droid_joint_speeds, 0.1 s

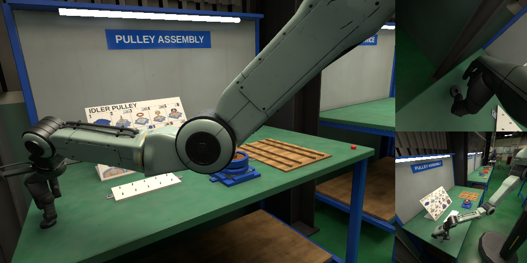R joints -71 39 59 -22 -65 35, 374 691 23, 3 2 -100, 78 63 3, 30, tips 22 22 129, 22 90 130, 8 52 90, -13 49 79. Torso joints 673. Base. Camera -225 326 352, 97 -9 -23, -11 -99 -7

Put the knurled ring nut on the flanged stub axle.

[0.00, -0.03, -0.14, -0.03, 0.16, 0.07, 0.74, 0.000, 0.000, 0.000, 0.000, 0.000, 0.000, 0.000, 0.000, 0.000, 0.000, 0.000, 0.000, 0.000, 0.000, 0.000, 0.00]
